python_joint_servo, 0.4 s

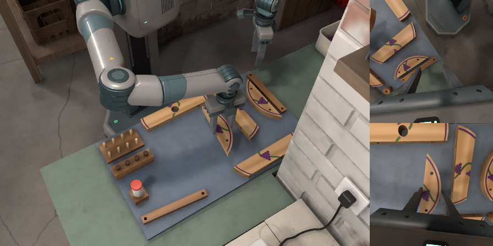R joints 96 27 -103 99 -87 79 -90, 607 -100 859, 0 -1 -100, 32 95 0, 55. L joints 107 45 -103 126 -81 82 -47, 485 200 934, 0 0 -100, -81 59 0, 68. Torso joints 633. Base. Camera 1108 -698 1966, -44 37 -81, 65 76 -1
right.servo_j([1.677, 0.464, -1.801, 1.729, -1.510, 1.379, -1.570])
right.gripper.move(0.055)
left.servo_j([1.866, 0.786, -1.802, 2.197, -1.417, 1.437, -0.824])
left.gripper.move(0.068)
torso.move(0.633)
base.move(0.000, 0.000, 0.000)

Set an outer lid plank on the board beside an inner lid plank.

right.servo_j([1.620, 0.413, -1.814, 1.711, -1.562, 1.342, -1.682])
right.gripper.move(0.044)
left.servo_j([1.866, 0.786, -1.802, 2.198, -1.418, 1.436, -0.824])
